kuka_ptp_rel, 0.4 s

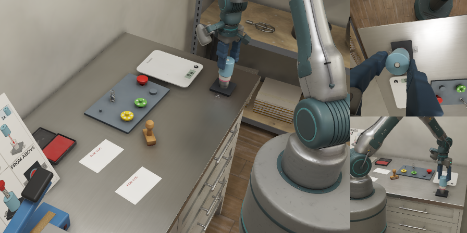R joints 21 39 100 0 41 -21, 556 -201 1029, -1 1 -100, 0 100 1, 49. Torso joints 318. Camera -330 865 1965, 54 -52 -66, -65 -76 7

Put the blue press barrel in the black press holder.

PTP_REL {A1 -0.01, A2 3.45, A3 0.13, A4 0.03, A5 -3.58, A6 -0.03}
GRIP(41.6)
